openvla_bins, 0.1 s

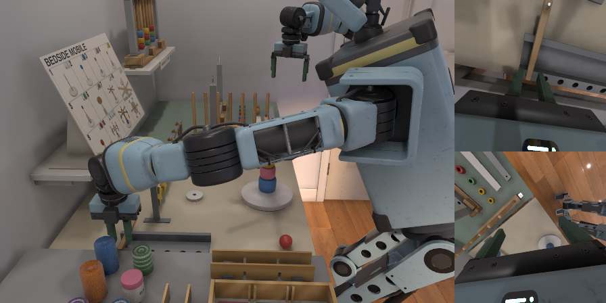R 231 -282 1348, 1 90 43, 88 20 -43, 110. L -271 222 920, 1 91 42, 100 1 -4, 28. Base. Camera 653, -1 -90 -43

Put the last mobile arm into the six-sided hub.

128 128 128 128 128 128 255 128 131 130 129 128 128 65 128 128 128
